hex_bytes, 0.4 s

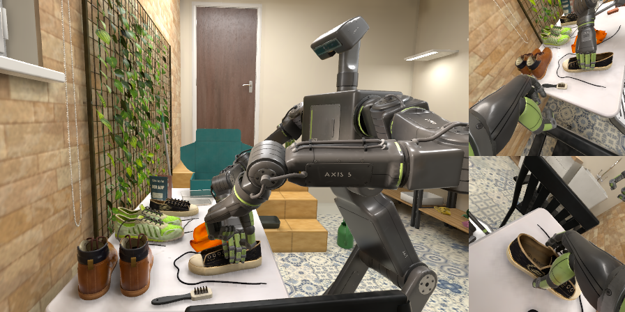R 11 420 860, 0 100 0, 30 0 -96, 79, tips 15 -1 125, 21 94 126, 4 93 125, -13 94 122, -27 92 108. L 5 268 579, 10 98 14, 78 0 -62, 16, tips 17 -25 107, 17 -69 108, 6 -44 74, -10 -40 66, -22 -39 60. Base. Camera 467, 0 13 99, 100 -2 0

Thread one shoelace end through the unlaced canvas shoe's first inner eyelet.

8007FE47580080080030480180C7FF8007EF8018008008008008008007F680E7F9800800800800800800D5C800800800800800800800800800800800800800800800800800800
